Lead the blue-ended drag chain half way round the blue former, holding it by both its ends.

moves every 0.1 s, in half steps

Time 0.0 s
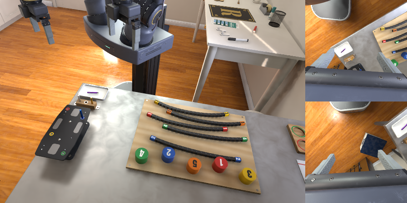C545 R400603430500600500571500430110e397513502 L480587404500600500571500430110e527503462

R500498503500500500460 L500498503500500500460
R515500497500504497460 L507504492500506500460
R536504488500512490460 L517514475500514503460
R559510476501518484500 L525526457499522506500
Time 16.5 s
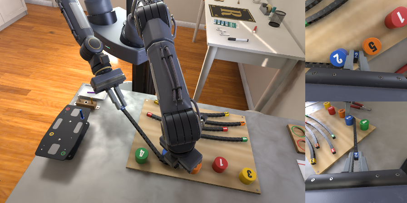C545 R482630368552554434422500438012e412556461 L530640324517597517570500428011e503560388

R508500494 L509498523500460500500
R508498491 L509498528500460500500
R512500489 L508498534500462500500
R512500486 L503498535500462500500
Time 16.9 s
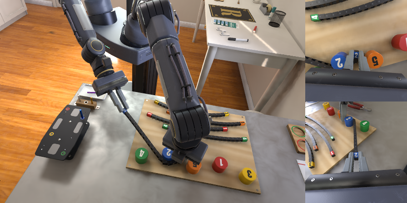C545 R484630365552554434422500438012e416557460 L532640330512597521587500451011e504557389

R514502485 L499498536500462500500
R514502485 L496498535500462500500
R514502485 L491500534500462500500
R515500484 L488498534500460500500e490482507
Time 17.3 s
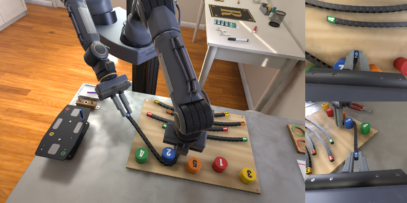C545 R488631361552554434422500438012e422559459 L530641337505597524598500479011e504552391

R515500484 L485498531500462500500
R515500484e528520494 L483500530500460500500
R514502485 L479500528500462500500
R513502483 L476500525500462500500
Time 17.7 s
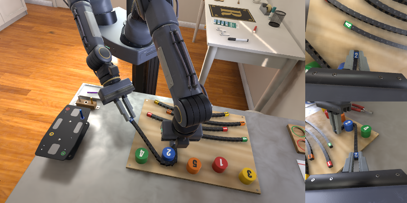C545 R491632357552554434422500438012e428562458 L526641343498597524600500508011e502547393

R514500485 L475500523501462502500
R514500485 L473500520500460500500
R512504486 L472500516500462500500
R515508487 L468500514500462500500
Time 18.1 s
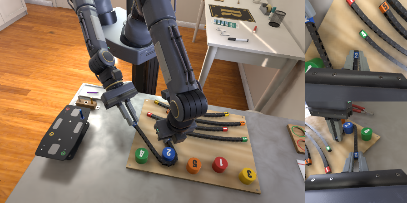C545 R494633353552554434422500438012e434567457 L520641346491597523593500537011e500543395

R513516488 L467500512500460500500
R513520488 L468502514501462502500
R512522486 L467502512500462503500
R510522487 L470504513500462500500
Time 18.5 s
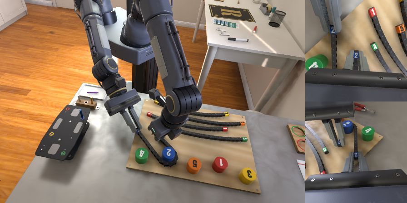C545 R497638350552554434422500438012e440575457 L514641348485597519579500562011e498540396

R507516492 L476504511500474500500
hold
hold
hold
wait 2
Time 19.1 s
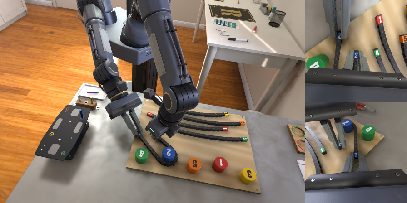C545 R497640349552554434422500438012e442580457 L512642348484597518573500568011e496539397

hold
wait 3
R500496503500500500511 L497504502501500502511
hold
hold
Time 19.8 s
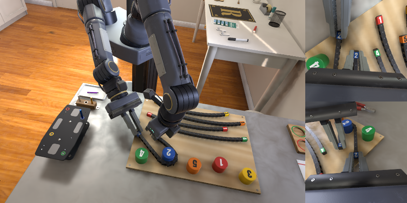C545 R497639349552554434422500438012e443580457 L512642348484597518573500568012e496539397

hold
hold
hold
R498496504 L497498500
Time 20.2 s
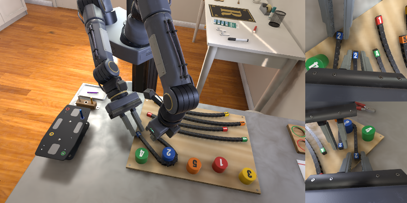C545 R497639349552554434422500438023e443580457 L512642349483597518573500568022e497539397

R491482512 L498480501
R479462523500500500540 L498456501497502500540
R462444533498500501540 L502428503499502498540
R451444541500500500540 L501416504500500500540
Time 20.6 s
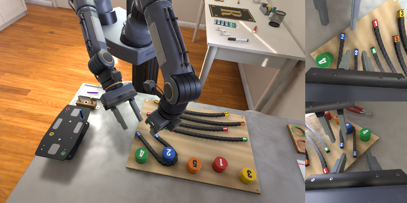C545 R491631353552554434421500438058e435568457 L512631348484597518574500568035e496534400

R445448540500500500540 L501416502500500500540e497468522
R449458538500498500540 L500424503500500500540
R457468529500498500531 L500438503500500500540
R467476522 L501454502500500500540
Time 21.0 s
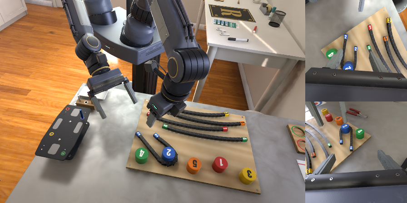C545 R481623360552554434422500438110e421554460 L512616348484597518573500568075e496527405

R484486512 L501476502500500500540
R494494505 L500492503500500500528
L500498503
hold
hold
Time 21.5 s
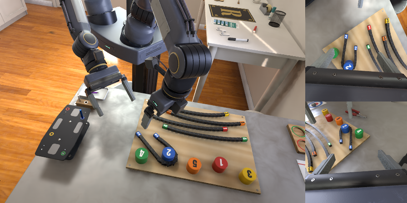C545 R480622361552554434422500438110e418552461 L512615348484597518573500568110e497526406

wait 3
R502498503
hold
R501500502
hold
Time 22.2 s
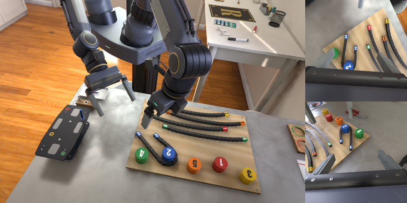C545 R480622361552554434422500438110e419552461 L512615348484597518573500568110e497526406

R500498503
hold
hold
hold
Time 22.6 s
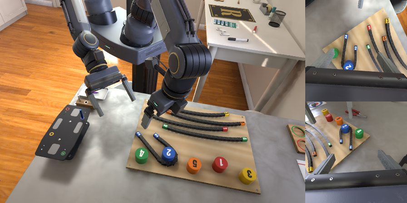C545 R480622361552554434422500438110e419552461 L512615348484597518573500568110e497526406

hold
hold
hold
hold
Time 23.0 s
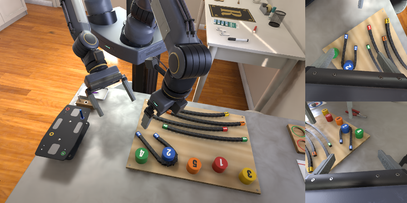C545 R480622361552554434422500438110e419552461 L512615348484597518573500568110e497526406

done
